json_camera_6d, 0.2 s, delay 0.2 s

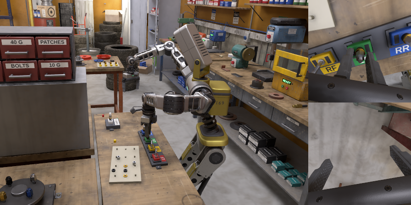R -170 -99 1957, -4 93 36, -76 21 -62, 110. L -34 172 1470, -3 93 37, 30 -34 89, 24. Base. Camera 757, 4 -93 -36
{"right": {"position": [-0.170, -0.099, 1.957], "rotation": [0.652, 0.298, -0.697, -0.757, 0.208, -0.619], "gripper": 0.110}, "left": {"position": [-0.034, 0.172, 1.470], "rotation": [-0.955, -0.137, 0.265, 0.296, -0.341, 0.892], "gripper": 0.024}, "base": [0.000, 0.000, 0.000]}

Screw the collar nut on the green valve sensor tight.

{"right": {"position": [-0.170, -0.099, 1.958], "rotation": [0.652, 0.298, -0.697, -0.757, 0.209, -0.619], "gripper": 0.110}, "left": {"position": [-0.034, 0.172, 1.471], "rotation": [-0.845, 0.174, -0.505, -0.534, -0.329, 0.779], "gripper": 0.024}, "base": [0.000, 0.000, 0.000]}
